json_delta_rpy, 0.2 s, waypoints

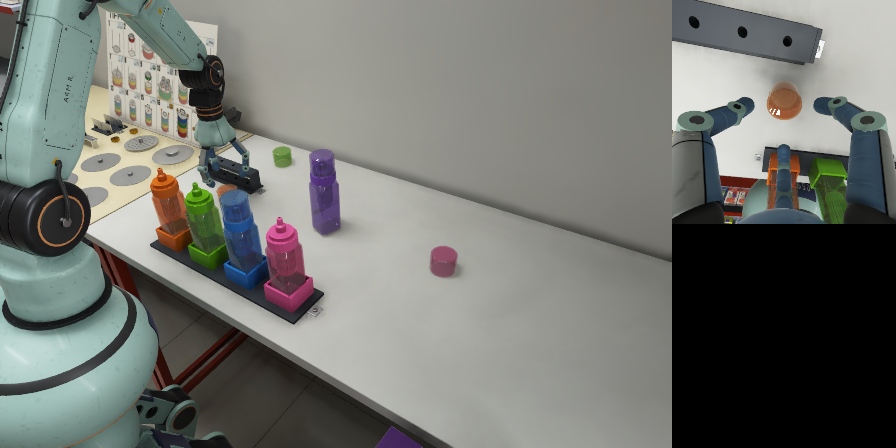R 397 173 88, -1 -1 -100, -18 -98 1, 75, tips 0 -46 147, 40 23 147, -39 22 146. Base. Camera -105 -773 671, 55 59 -59, 71 -70 -5

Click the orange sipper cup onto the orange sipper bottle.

{"arm": {"position": {"x": 0.7, "y": 0.5, "z": -7.0}, "rotation": {"roll": 0.4, "pitch": -0.2, "yaw": 0.0}, "thumb": {"thumb_x": 0.0, "thumb_y": -0.1, "thumb_z": 0.0}, "index": {"index_x": 0.1, "index_y": 0.3, "index_z": -0.2}, "middle": {"middle_x": -0.1, "middle_y": 0.1, "middle_z": -0.2}}}
